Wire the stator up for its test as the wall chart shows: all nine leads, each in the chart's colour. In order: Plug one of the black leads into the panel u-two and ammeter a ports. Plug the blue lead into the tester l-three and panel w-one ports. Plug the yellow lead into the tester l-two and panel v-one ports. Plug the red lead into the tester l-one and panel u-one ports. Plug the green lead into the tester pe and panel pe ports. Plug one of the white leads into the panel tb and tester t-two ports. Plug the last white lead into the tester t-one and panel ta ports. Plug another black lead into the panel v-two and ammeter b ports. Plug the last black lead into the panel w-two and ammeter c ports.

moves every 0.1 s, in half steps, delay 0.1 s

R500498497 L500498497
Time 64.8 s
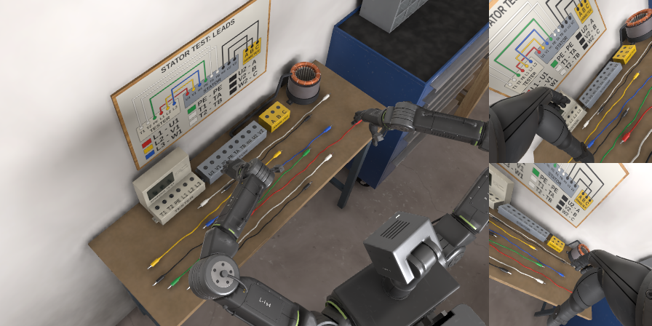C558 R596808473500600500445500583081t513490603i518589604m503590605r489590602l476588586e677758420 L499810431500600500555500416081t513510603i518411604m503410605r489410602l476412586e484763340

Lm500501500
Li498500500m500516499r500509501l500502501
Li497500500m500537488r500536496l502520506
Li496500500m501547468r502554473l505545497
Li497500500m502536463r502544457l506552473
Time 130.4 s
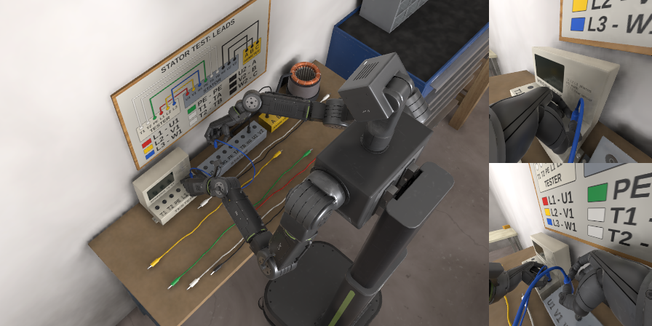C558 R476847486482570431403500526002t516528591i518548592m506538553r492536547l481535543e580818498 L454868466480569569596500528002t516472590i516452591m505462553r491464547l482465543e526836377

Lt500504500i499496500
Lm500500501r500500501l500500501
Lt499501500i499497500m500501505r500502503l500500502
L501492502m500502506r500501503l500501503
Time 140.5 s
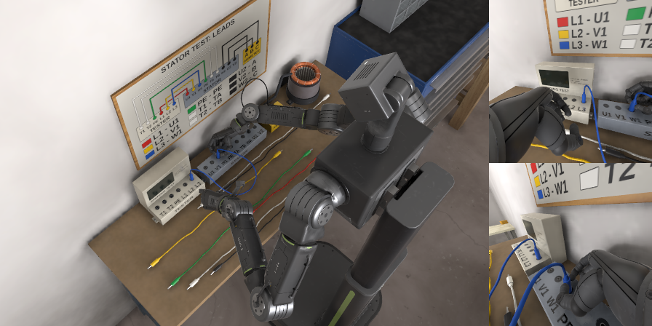C558 R477868489482570431403500526006t520526591i515550591m506538553r492536547l481535543e575818492 L475857445504580560599506484009t515476590i515446592m505463562r492466556l482468550e520822342

R507468512t500497500 L473504468477512513500
R510446520501498502500t497500500m500499504r500500501l500500501 L473504468477512513500
R514422522504498505500t496501499i500501500m500498506r500498505l501498504 L473504468477510513500
R521412511512498509500i500501500m500499506r500499504l501499503 L473504468475510514500
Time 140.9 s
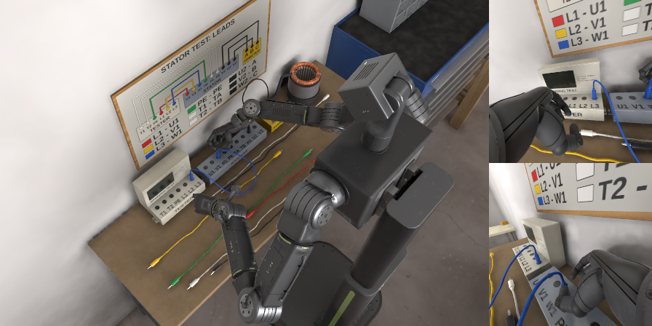C558 R478864491482570431403500525010t519523591i515553591m506538554r492536547l481535543e578818494 L470858439502587550597511477009t515476590i515446592m505463562r492466556l482468550e512816339

R531416488521498514500t497501499m500500505r500498506l501499505 L473504468475510514500
R539432475531496517500m500500504 L473504468475510514500
R544456476536494517500t499500500r500499504l500499503 L473506468477510513500
R546476485538494516500 L471506469477512513500
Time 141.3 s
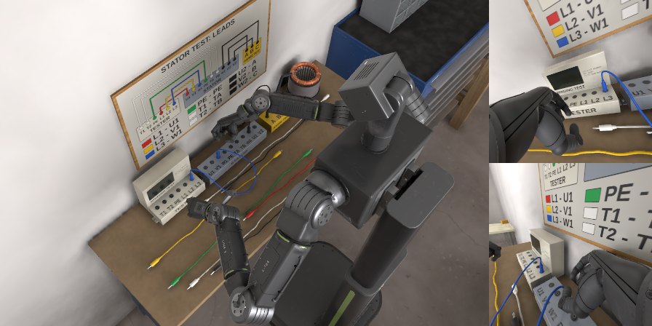C558 R483848491477578442403488523008t515525590i515554591m506536561r492534554l482533548e588820499 L463859432496594534593515468009t515476590i515446592m505463562r492466556l482468550e506811337

R546490495539496515500l500500501 L471506469477512513500
R546498500540496512500e554508511 L472506471475512514500
R545504503541496511500e551506511 L474506470475510514500
R546506505541496511500 L473506468477510513500
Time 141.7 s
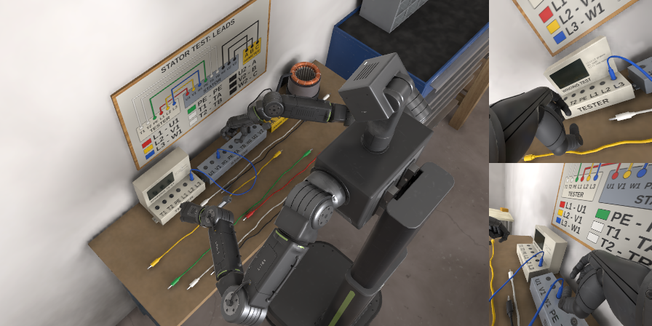C558 R491847491471588463404475516008t515525590i515554591m506536562r492533555l482533550e599823501 L457861426491597521589517458009t515476590i515446592m505463562r492466556l482468550e501806336

R546508505541496511500 L473504468476510511500
R546508505541496511500 L473506468476510511500
R545508506541496511500 L473506468475510514500
R545508506541496511500 L476506468475510514500
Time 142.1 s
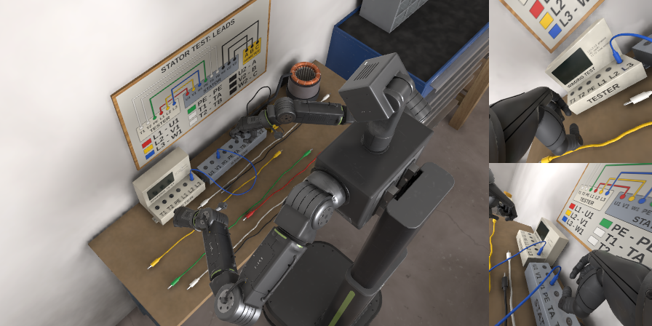C558 R498848492466593483406467507008t515525590i515554591m506536562r492533555l482533550e608825501 L452862421485599508585517451009t515476590i515446592m505463562r492466556l482468550e498801335

R546510507542498508500 L476506468477512513500e480476500
R548512506542500505500 L473506468477512513500
R548514506542504503500 L473506468477512513500
R549518505543508500500 L473506468475510514500
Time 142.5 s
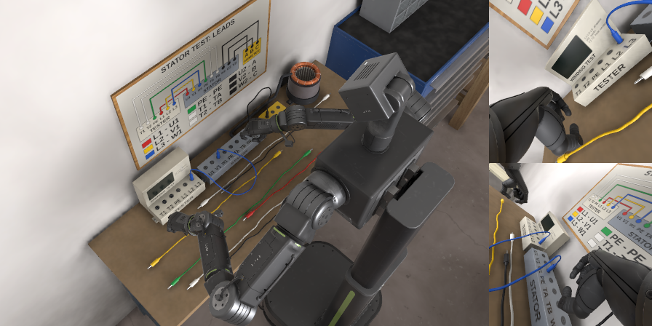C558 R506851494461591511408461495008t515525590i515554591m506536562r492533555l482533550e618826499 L446864414476597494579516441009t515476590i515446592m505463562r492466556l482468550e494797335

R549522505541512494500 L473506468475510514500
R549526505537518489500 L473506468477510513500
R545528506533522484500 L473506468477510513500
R539528505528528481500 L473508468477510513500
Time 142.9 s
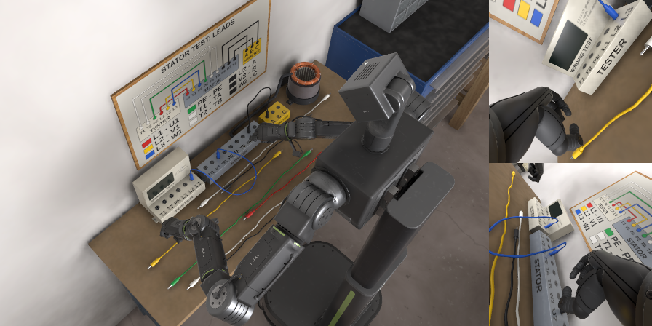C558 R515855496466587536406466493008t515525590i515554591m506536562r492533555l482533550e625830491 L440865408467593482574513434009t515476590i515446592m505463562r492466556l482468550e493795335

R536528505524530479500 L473508468477510513500
R534528504520532477500 L473508468475512514500
R531530504517534477500 L476508468475512514500
R531530504516534475500 L476508468475512514500
